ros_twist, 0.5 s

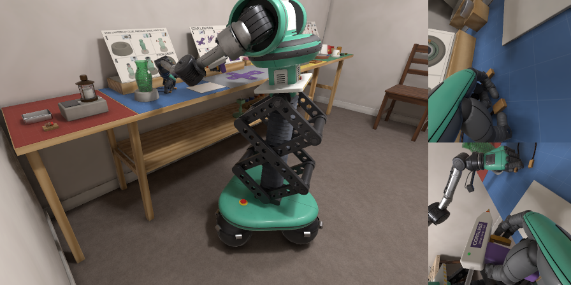R 422 -248 889, -71 70 -3, 64 62 -46, 49, tips 15 16 124, 24 80 125, 6 80 125, -10 42 57, -22 41 52. L 638 -13 749, 26 4 -97, -19 98 -1, 14, tips 17 -26 106, 18 -67 107, 6 -44 74, -10 -40 66, -22 -39 60. Base. Camera -217 1035 1151, 41 -77 -49, -88 -47 0

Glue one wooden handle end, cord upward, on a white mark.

right_twist: {linear: {x: 0.001, y: 0.000, z: 0.001}, angular: {x: 0.00, y: 0.00, z: 0.00}}
right_gripper: {position: 0.034}
right_thumb: {thumb_x: 0.000, thumb_y: 0.000, thumb_z: 0.000}
right_index: {index_x: 0.000, index_y: 0.000, index_z: 0.000}
right_middle: {middle_x: 0.000, middle_y: 0.000, middle_z: 0.000}
right_ring: {ring_x: 0.000, ring_y: 0.000, ring_z: 0.000}
right_little: {little_x: 0.000, little_y: 0.000, little_z: 0.000}
left_twist: {linear: {x: 0.000, y: 0.002, z: -0.002}, angular: {x: 0.00, y: 0.00, z: 0.00}}
left_gripper: {position: 0.008}
left_thumb: {thumb_x: 0.002, thumb_y: -0.009, thumb_z: 0.001}
left_index: {index_x: 0.000, index_y: 0.010, index_z: 0.000}
left_middle: {middle_x: 0.000, middle_y: 0.000, middle_z: 0.000}
left_ring: {ring_x: 0.000, ring_y: 0.000, ring_z: 0.000}
left_little: {little_x: 0.000, little_y: 0.000, little_z: 0.000}
cmd_vel: {linear: {x: 0.000, y: 0.000}, angular: {z: 0.000}}
